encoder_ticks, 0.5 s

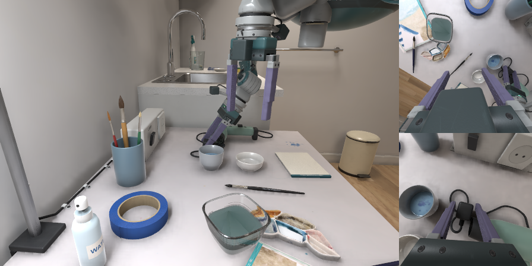R joints -41 33 -29 117 -35 -62 -88, 151 -264 777, 47 -31 -83, -55 -83 0, 48. L joints 66 0 -86 99 66 -97 97, 237 -47 943, 0 0 -100, 0 -100 0, 80. Torso joints 632. Camera 612 234 1057, -61 -71 -34, -76 65 1
1582,2425,1717,3374,1649,1341,1051,48,2794,2052,1066,3179,2803,944,3148,80,632

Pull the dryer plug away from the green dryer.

1584,2422,1716,3366,1646,1345,1054,0,2794,2052,1066,3178,2803,944,3148,80,632
